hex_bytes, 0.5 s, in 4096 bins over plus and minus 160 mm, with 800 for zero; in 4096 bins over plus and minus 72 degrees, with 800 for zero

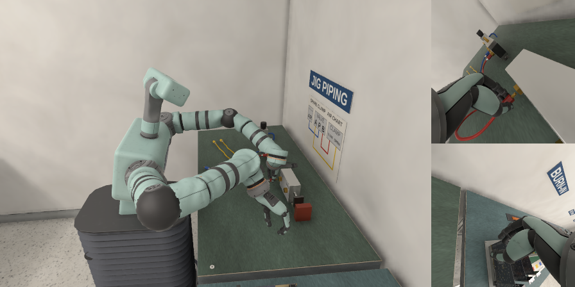R 143 567 593, -1 100 0, 75 0 -66, 25, tips 13 20 105, 17 58 105, 3 58 105. L 229 728 1069, -1 100 -1, 7 -1 -100, 8, tips 13 -29 104, 18 -50 107, 4 -50 105. Base. Camera 781, -2 44 90, 100 5 0

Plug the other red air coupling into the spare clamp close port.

800800800800800800B2580080080080080080080080080085180C7DC800800800FFA800800800800800800800800800800800800
